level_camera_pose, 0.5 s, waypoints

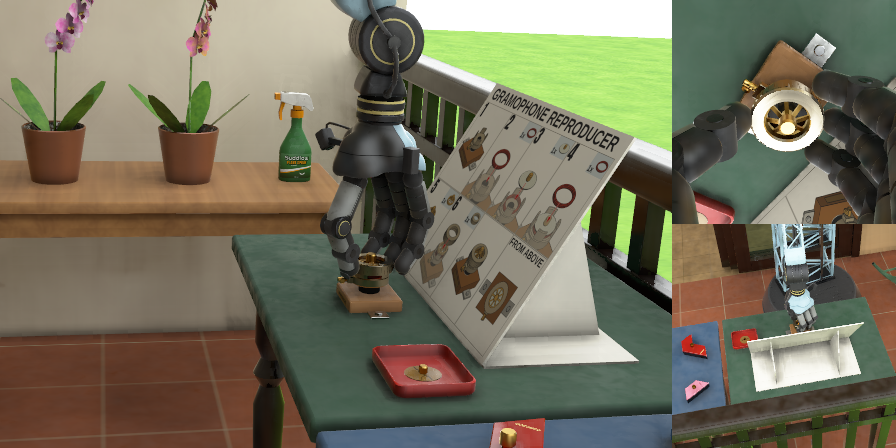R 65 387 1281, -1 100 1, 72 0 69, 52, tips 0 -36 176, 30 29 177, 0 39 178, -30 29 177. Camera 453, 1 26 96, 100 -5 0
R516597570499600501572500569052t500500500i500500500m500500500r500500500

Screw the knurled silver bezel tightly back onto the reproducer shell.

R516597571499600500594501467038t500510498i500501500m500489499
